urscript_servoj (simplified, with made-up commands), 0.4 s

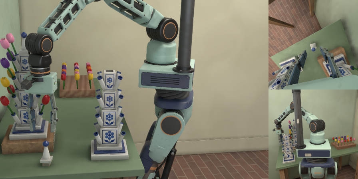R joints -45 56 20 72 -21 55 -29, 367 514 160, 1 0 -100, 99 14 1, 58. Torso joints 425. Base. Camera -147 1579 643, 17 -94 -29, -98 -19 3
servoj([-0.7903, 0.9793, 0.3531, 1.2627, -0.3639, 0.9579, -0.5030])
rq_move(148)
set_torso([0.425])
set_base([0.000, 0.000, 0.0000])

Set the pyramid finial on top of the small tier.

servoj([-0.7796, 1.0015, 0.3409, 1.3108, -0.3765, 0.8906, -0.4993])
set_base([0.000, 0.000, 0.0001])
